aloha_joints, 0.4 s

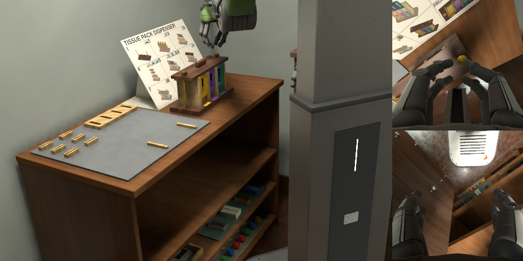R joints -17 -59 58 114 119 149 46, 260 -144 126, 0 0 -100, 0 100 0, 126, tips 18 -74 147, 18 74 147, -18 74 147, -18 -74 147. L joints -12 37 42 25 132 132 -122, 649 78 211, 1 0 -100, 9 -100 0, 16, tips 18 16 147, 18 -16 147, -18 -16 146, -18 16 146. Torso joints 730. Base. Camera -1103 723 672, 87 -27 -41, -32 -94 -7
[-0.206, 0.654, 0.740, 0.443, 2.298, 2.306, -2.121, 0.12, 0.018, 0.016, 0.147, 0.018, -0.016, 0.147, -0.018, -0.016, 0.146, -0.018, 0.016, 0.146, -0.295, -1.025, 1.020, 1.981, 2.074, 2.602, 0.802, 1.00, 0.018, -0.074, 0.147, 0.018, 0.074, 0.147, -0.018, 0.074, 0.147, -0.018, -0.074, 0.147, 0.730, 0.000, 0.000, 0.000]

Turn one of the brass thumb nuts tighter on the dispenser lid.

[-0.179, 0.562, 0.829, 0.536, 2.167, 2.491, -1.702, 0.13, 0.018, 0.017, 0.147, 0.018, -0.015, 0.146, -0.018, -0.016, 0.146, -0.018, 0.017, 0.146, -0.295, -1.024, 1.020, 1.981, 2.074, 2.602, 0.802, 1.00, 0.018, -0.074, 0.147, 0.018, 0.074, 0.147, -0.018, 0.074, 0.147, -0.018, -0.074, 0.147, 0.730, 0.000, 0.000, 0.000]
